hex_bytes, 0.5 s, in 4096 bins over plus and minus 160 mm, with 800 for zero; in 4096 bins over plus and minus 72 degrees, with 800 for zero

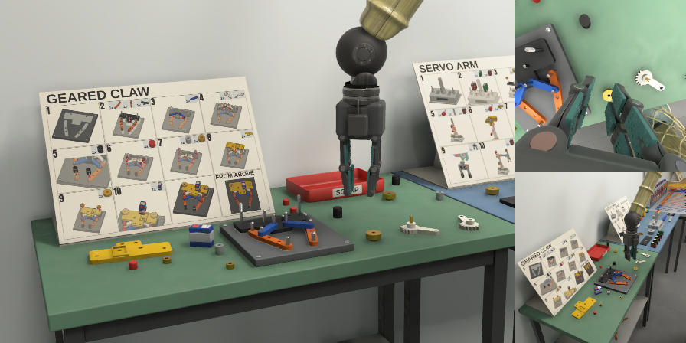R 172 330 1221, -1 100 0, 96 1 -27, 28. Base. Camera 1188, -1 24 97, 100 4 0

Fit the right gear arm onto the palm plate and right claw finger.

99BBCF9967FB7F7733C08800800800
